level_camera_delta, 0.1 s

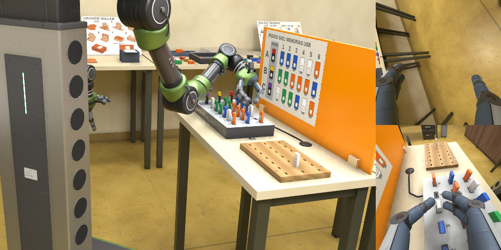R 264 398 1542, 13 62 -77, -98 -6 -21, 13, tips 0 -15 144, 12 15 147, -12 16 146. L -372 563 1813, 27 69 67, -26 72 -64, 126, tips 0 75 145, 12 -74 147, -12 -74 147. Base. Camera 1263, 2 31 95, 100 -5 0

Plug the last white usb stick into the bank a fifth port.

R508479459500500500504t500497501i500500500m500501500 L500500500 B500500500
